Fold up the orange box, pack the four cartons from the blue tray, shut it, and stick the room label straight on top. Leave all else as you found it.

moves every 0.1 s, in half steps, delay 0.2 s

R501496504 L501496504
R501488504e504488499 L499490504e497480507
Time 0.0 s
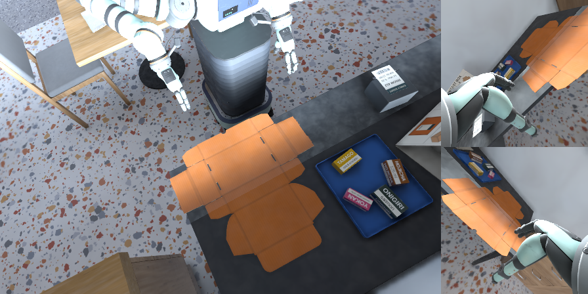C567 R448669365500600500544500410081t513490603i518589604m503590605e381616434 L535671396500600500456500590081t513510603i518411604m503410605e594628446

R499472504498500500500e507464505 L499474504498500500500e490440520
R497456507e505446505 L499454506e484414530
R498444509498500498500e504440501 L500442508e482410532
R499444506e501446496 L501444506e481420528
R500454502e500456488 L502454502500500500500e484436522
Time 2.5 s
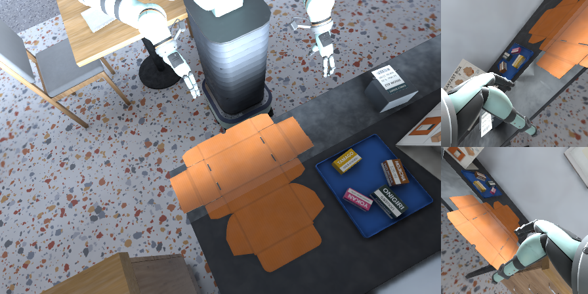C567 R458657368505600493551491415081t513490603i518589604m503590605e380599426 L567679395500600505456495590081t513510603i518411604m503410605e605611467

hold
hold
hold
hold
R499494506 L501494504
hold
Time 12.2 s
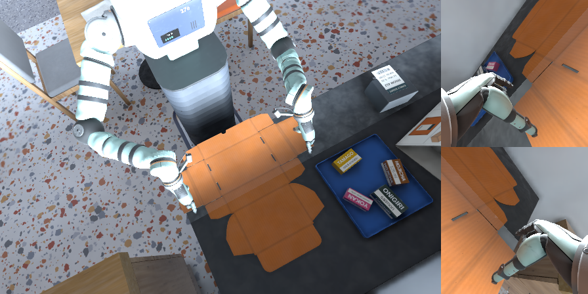C567 R449711286491599505545508411060t513489603i513587604m505536562e374664335 L552711338501600510455492589061t513511603i513411604m505464562e540687425

R497514505 L497514505
R497532507 L497532507
R497538507 L497538507
R496534509 L495532507
R493518516 L493518516
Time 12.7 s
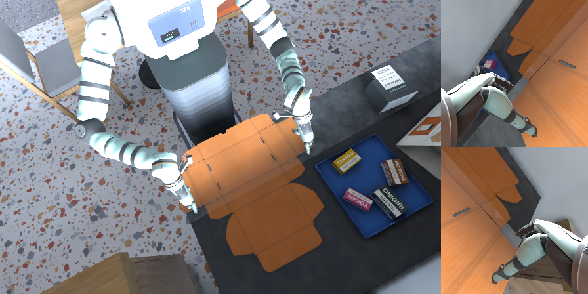C567 R449716287491599505545509411060t513489603i513587604m505536562e374666336 L552716338501599510455492589061t513511603i513411604m505464562e539689426

R488504523 L491504524
R478496541 L483498536
R469496559500502500500i500502499 L473498548500502500500
R469496561 L472496553500504500500
R473496556502502500500 L475496550
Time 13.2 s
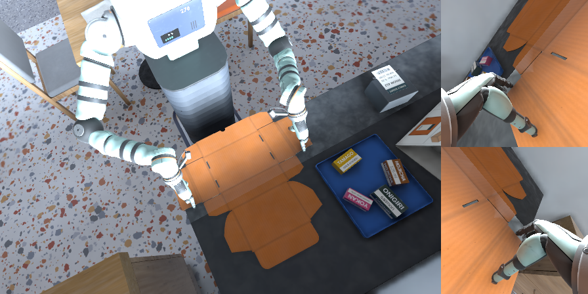C567 R445720294492600505544508411060t513489603i513588604m505536562e370668339 L548720345501600510455492589061t513511603i513410604m505464562e538692432

R477498547 L480498541502502502500
R481498536502502502500 L484500530
R488498521 L491500518
Ri501504499
R500498502500500500500 L500498502i500502501
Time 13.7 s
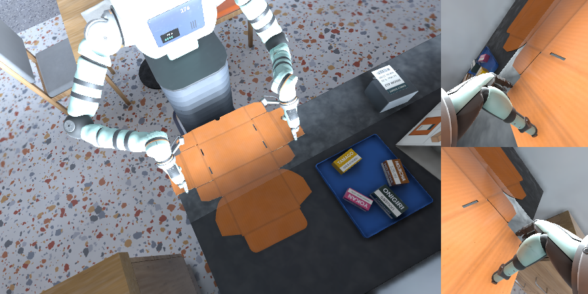C567 R439720306492600505543508410059t513489603i513587605m505536562e360669343 L543720355501600510457492590061t513511603i513410603m505464562e536697442

R500498502
Ri500501500
hold
Ri499499500
R501484504500498498500t500505501i499494501 L496484499500502500500
R499460506497492496500t500509500i499490499 L491458496498504500500e509488482
